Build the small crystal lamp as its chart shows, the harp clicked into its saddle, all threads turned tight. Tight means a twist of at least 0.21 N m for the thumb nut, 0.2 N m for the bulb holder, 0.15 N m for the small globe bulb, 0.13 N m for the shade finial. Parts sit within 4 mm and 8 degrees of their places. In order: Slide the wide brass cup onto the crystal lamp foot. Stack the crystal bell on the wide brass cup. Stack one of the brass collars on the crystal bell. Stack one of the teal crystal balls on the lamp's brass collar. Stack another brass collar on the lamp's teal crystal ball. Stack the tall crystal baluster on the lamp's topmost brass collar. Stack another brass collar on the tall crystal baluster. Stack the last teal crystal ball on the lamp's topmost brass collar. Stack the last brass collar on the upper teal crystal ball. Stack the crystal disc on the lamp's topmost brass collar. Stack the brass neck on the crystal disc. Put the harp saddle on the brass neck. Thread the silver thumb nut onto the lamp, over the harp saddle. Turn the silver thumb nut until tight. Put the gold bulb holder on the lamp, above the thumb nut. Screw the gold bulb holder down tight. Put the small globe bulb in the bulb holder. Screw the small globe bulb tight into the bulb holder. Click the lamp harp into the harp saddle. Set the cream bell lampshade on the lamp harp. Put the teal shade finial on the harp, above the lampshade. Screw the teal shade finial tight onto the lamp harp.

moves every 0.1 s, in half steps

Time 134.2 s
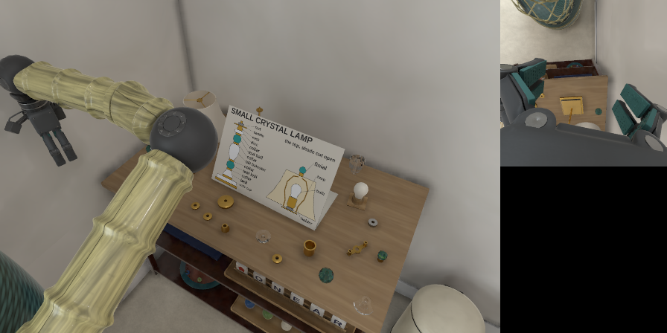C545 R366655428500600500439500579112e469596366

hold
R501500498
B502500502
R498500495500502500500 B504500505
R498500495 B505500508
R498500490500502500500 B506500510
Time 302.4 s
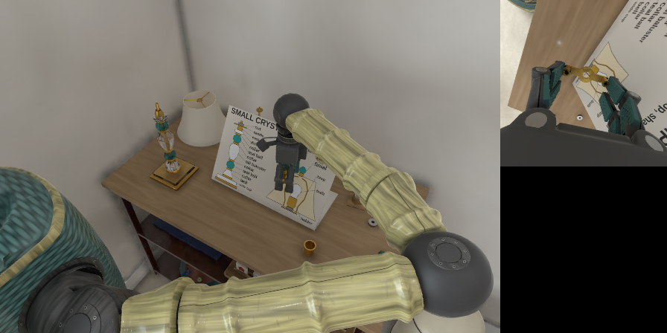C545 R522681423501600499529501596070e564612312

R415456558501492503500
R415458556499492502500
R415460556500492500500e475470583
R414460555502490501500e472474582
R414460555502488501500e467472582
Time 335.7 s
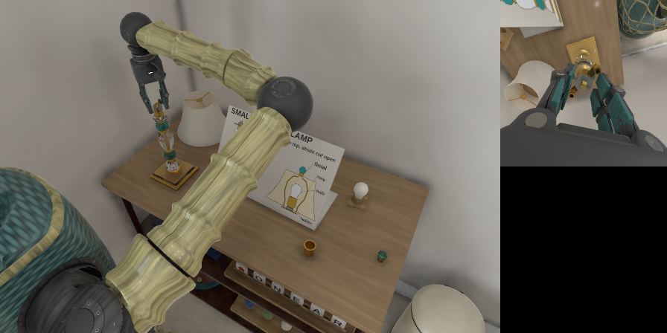C545 R423653478500600500410500457038e515603402

hold
hold
hold
R502500501500508500500
R500500500500544500500
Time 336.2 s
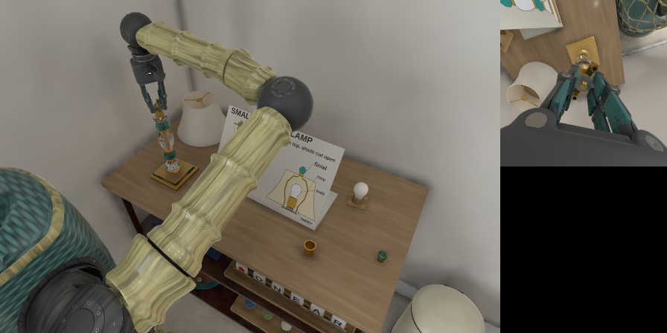C545 R423653478500600499409500459026e515603402

R500500500500582500500
R500500500500598500500
R500500500500602500500
R500500500500604500500
R500500500500604500500
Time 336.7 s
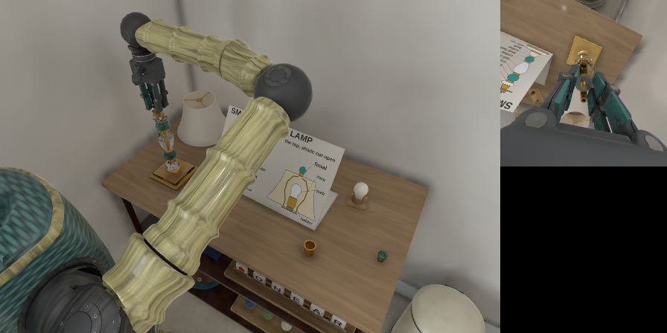C545 R423653478500600499415501553025e513595399

R500500500500602500500
R500502500500602500500
R500502500500602500500
R500502500500602500500
R499502502500602500500
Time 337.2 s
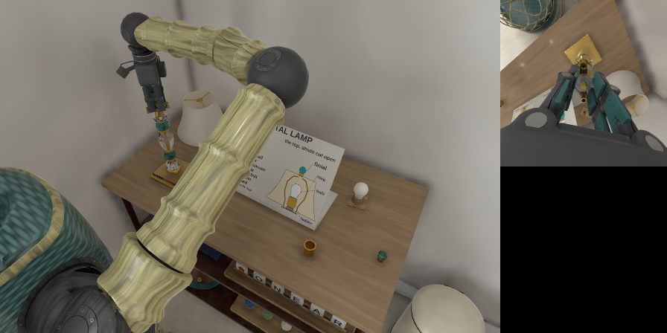C545 R423653478500600499486501599025e510584396

R499502502500602500500e485466489
R499502502500602500500
R499502502500602500500
R499502502500602500500
R499502502500602500500
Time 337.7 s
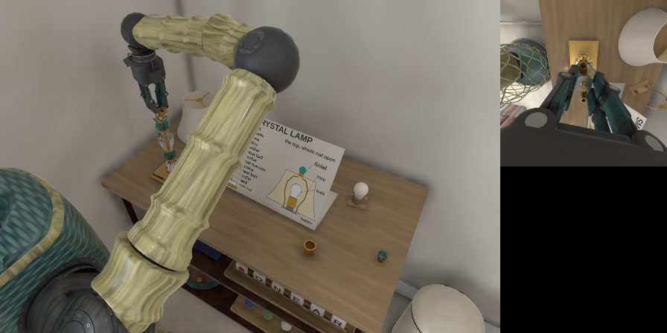C545 R423653478500600500580500559025e505573393

R499502502500602500500
R499502502500602500500
R499502502500602500500
R499502502500602500500
R499502502500602500500
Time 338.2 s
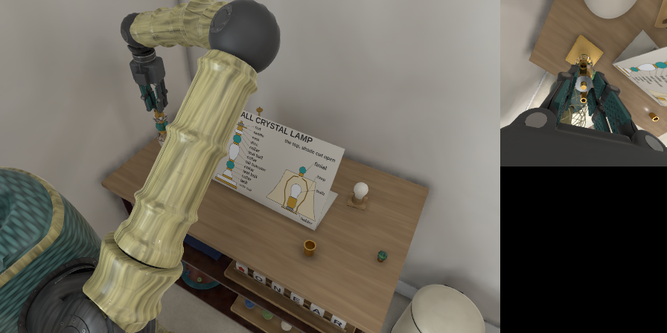C545 R423653478500600500594501467025e496561388

R499502502498602499500e444446483
R500502500498602499500
R500502500501602498500
R500504500501602498500
R500504500499602497500
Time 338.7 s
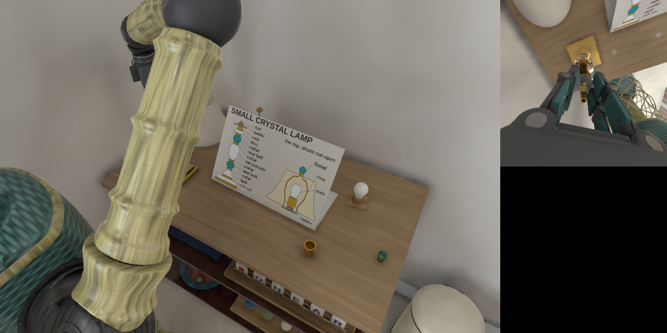C545 R423653478499600500526500403025e481547384

R500504500499602497500
R500504500499594497500
R500504500499558497500
R500502500498520499500
hold
